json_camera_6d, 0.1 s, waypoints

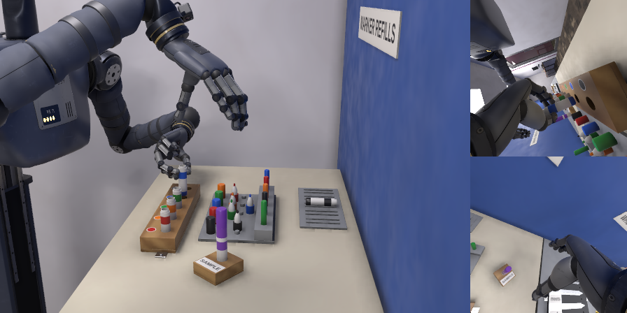R -43 -66 841, 1 95 31, 92 12 -38, 96, tips 15 -12 123, 21 106 124, 4 106 125, -13 107 122, -28 104 102. L -137 38 1240, 47 60 -65, 86 -16 49, 16, tips 16 -29 124, 24 -60 126, 6 -60 125, -10 -42 57, -22 -41 52. Base. Camera 517, -1 -95 -31
{"right": {"position": [-0.043, -0.066, 0.841], "rotation": [0.394, -0.283, 0.874, 0.919, 0.116, -0.377], "gripper": 0.096, "thumb": [0.015, -0.012, 0.123], "index": [0.021, 0.106, 0.124], "middle": [0.004, 0.106, 0.125], "ring": [-0.013, 0.107, 0.122], "little": [-0.028, 0.104, 0.102]}, "left": {"position": [-0.137, 0.038, 1.240], "rotation": [-0.190, 0.785, 0.590, 0.860, -0.157, 0.486], "gripper": 0.016, "thumb": [0.016, -0.029, 0.124], "index": [0.024, -0.060, 0.126], "middle": [0.006, -0.060, 0.125], "ring": [-0.010, -0.042, 0.057], "little": [-0.022, -0.041, 0.052]}, "base": [0.000, 0.000, 0.000]}

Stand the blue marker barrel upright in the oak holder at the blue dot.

{"right": {"position": [-0.043, -0.066, 0.840], "rotation": [0.394, -0.282, 0.874, 0.919, 0.116, -0.377], "gripper": 0.096, "thumb": [0.015, -0.012, 0.123], "index": [0.021, 0.106, 0.124], "middle": [0.004, 0.106, 0.125], "ring": [-0.013, 0.107, 0.122], "little": [-0.028, 0.104, 0.102]}, "left": {"position": [-0.138, 0.042, 1.241], "rotation": [-0.191, 0.785, 0.590, 0.860, -0.156, 0.486], "gripper": 0.002, "thumb": [0.016, -0.037, 0.122], "index": [0.024, -0.057, 0.125], "middle": [0.006, -0.057, 0.124], "ring": [-0.010, -0.041, 0.058], "little": [-0.021, -0.041, 0.052]}, "base": [0.000, 0.000, -0.001]}
